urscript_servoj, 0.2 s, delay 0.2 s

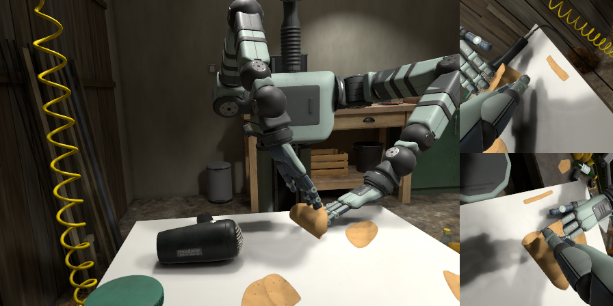R joints 141 -9 2 102 -18 -27 -91, 503 -131 837, 30 -41 -86, -18 86 -47, 25, tips 47 87 63, 22 120 81, 4 128 85, -15 122 82. L joints 104 33 42 107 -1 -5 -95, 454 34 734, 6 -19 -98, -23 95 -20, 25, tips 46 -87 63, 23 -121 81, 4 -129 86, -15 -122 82. Torso joints 610. Camera 1147 -240 1064, -98 2 -19, 3 100 -5
servoj([2.4593, -0.1589, 0.0280, 1.7852, -0.3193, -0.4767, -1.5863]) # right
rq_move(177) # right
set_thumb([0.047, 0.087, 0.063]) # right
set_index([0.022, 0.120, 0.081]) # right
set_middle([0.004, 0.128, 0.085]) # right
set_ring([-0.015, 0.122, 0.082]) # right
servoj([1.8170, 0.5736, 0.7264, 1.8736, -0.0106, -0.0803, -1.6566]) # left
rq_move(175) # left
set_thumb([0.046, -0.087, 0.063]) # left
set_index([0.023, -0.121, 0.081]) # left
set_middle([0.004, -0.129, 0.086]) # left
set_ring([-0.015, -0.122, 0.082]) # left
set_torso([0.610])

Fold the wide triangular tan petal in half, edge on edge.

servoj([2.4244, -0.1570, 0.0213, 1.7564, -0.3172, -0.4734, -1.5915]) # right
rq_move(176) # right
set_middle([0.004, 0.129, 0.086]) # right
servoj([1.8194, 0.5519, 0.7206, 1.8622, 0.0229, -0.0800, -1.6356]) # left
rq_move(223) # left
set_thumb([0.047, -0.087, 0.063]) # left
set_index([0.022, -0.120, 0.081]) # left
set_middle([0.004, -0.110, 0.101]) # left
set_ring([-0.015, -0.122, 0.081]) # left
